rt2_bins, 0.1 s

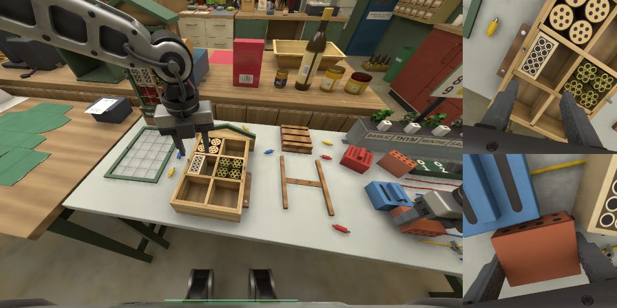R 244 -475 32, 0 -1 -100, -15 -99 1, 74. L 389 94 154, 0 0 -100, 16 -99 0, 50. Base. Head 0 49. Camera 118 0 443, 66 0 -75, 0 -100 0

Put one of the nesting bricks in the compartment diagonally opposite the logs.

0 128 129 142 128 128 128 104 127 127 129 126 128 128 139 128 128 128 128 128
